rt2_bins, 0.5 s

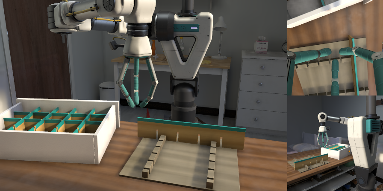R 528 -95 144, -2 -2 -100, -76 65 0, 19, tips 0 -16 199, 14 8 199, -14 8 199. Camera 1285 118 409, -93 -24 -29, -25 97 0

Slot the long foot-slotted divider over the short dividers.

0 109 188 117 131 127 201 227 128 128 128 128 128 128 128 128 128
